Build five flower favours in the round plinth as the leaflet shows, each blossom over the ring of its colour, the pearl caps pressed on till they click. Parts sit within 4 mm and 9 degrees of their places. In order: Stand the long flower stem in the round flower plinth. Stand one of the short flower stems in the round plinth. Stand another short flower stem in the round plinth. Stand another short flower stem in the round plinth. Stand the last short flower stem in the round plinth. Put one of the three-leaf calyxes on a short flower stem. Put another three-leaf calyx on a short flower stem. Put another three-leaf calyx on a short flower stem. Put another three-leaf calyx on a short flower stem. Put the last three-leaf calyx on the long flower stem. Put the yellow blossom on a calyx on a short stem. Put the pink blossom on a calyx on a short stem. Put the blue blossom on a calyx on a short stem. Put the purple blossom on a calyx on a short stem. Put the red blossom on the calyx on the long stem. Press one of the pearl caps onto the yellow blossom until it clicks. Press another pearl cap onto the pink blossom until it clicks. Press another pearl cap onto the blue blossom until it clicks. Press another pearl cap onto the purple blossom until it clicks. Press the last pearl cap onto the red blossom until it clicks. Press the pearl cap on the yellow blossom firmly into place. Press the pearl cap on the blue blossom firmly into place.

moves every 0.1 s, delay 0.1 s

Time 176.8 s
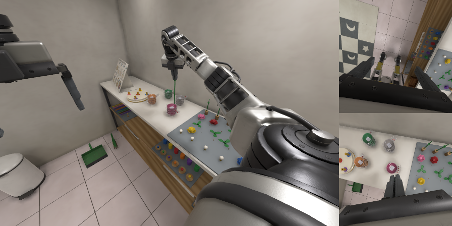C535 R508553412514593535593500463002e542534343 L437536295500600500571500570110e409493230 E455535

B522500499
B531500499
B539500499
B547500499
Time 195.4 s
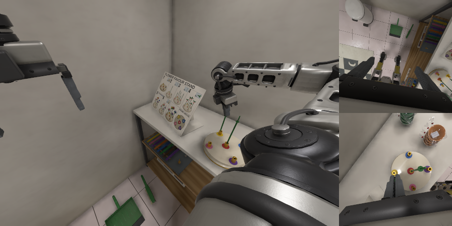C535 R570581362537593503508500400003e599522308 L437536295500600500571500570110e410493230 E455535

R508502510
R508505510
R506508507
R503507504
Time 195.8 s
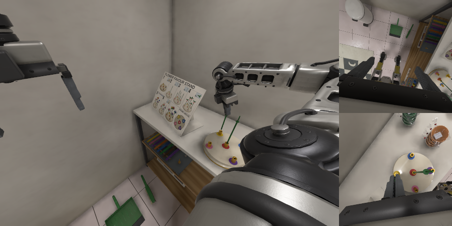C535 R572583365537593503508499400003e598523309 L437536295500600500571500570110e410493229 E455535

R501505502
R500505500
R500505499
R500504500
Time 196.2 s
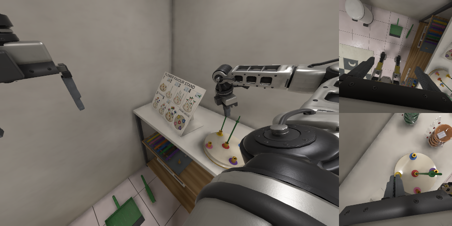C535 R573585366537593503508500400003e598523309 L437536295500600500571500570110e410493230 E455535

R500505500
R500508500
R500511500
R500512500
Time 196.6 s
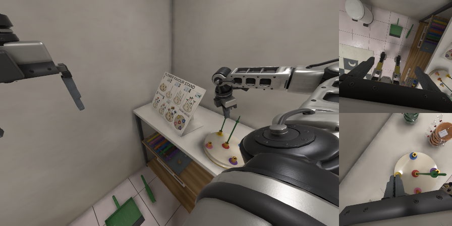C535 R573588366537593503508500400003e598523310 L437536295500600500571500570110e410493230 E455535

R500511500
R500507500
R500503500
hold
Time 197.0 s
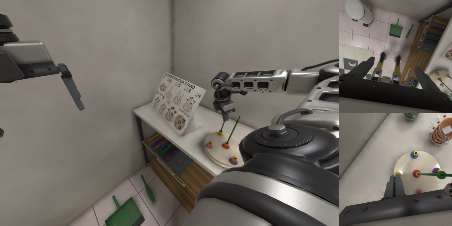C535 R573592366537593503508500400003e597523310 L437536295500600500571500570110e410493230 E455535

hold
hold
R500501500500500500527
hold
hold
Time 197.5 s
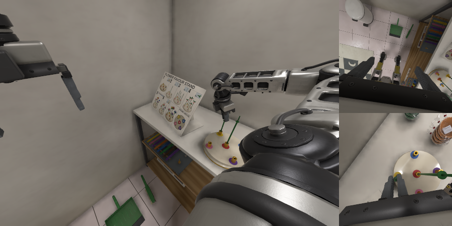C535 R573592366537593503508500400029e597523310 L437536295500600500571500570110e410493230 E455535

hold
R500498500
R500490500
R502481500
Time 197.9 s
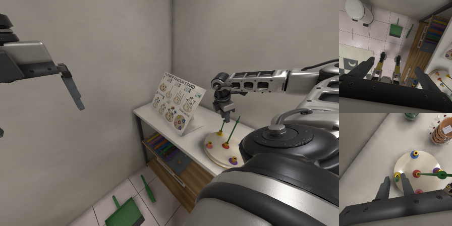C535 R573591366537593503508500400030e597523310 L437536295500600500571500570110e410492229 E455535

R509473500
R518471500500499500500
R532479499e510491480
R543489499500498500500e511492477
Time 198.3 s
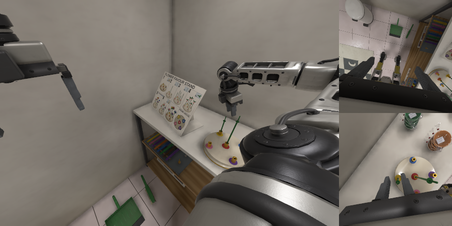C535 R581580365537593503509500400030e601520304 L437536295500600500571500570110e410493230 E455535

R547495499
R548497499500499500500
R546499499500498500500
R542500500
